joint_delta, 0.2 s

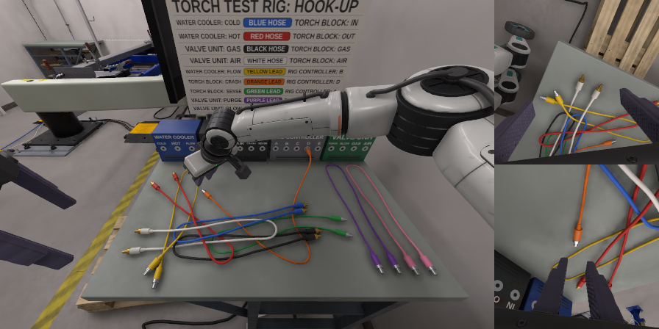R joints 102 2 -111 79 89 -48 36, 556 124 92, 36 35 -87, -70 71 0, 27. L joints 89 87 -66 126 107 -96 -15, 340 331 187, 11 -17 -98, 84 54 0, 128. Torso joints 373. Base. Head -2 41. Camera 155 -2 491, 76 -2 -65, -3 -100 0

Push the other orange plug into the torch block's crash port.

R478498487496475518510500 L500499500499500500500500 B500500500
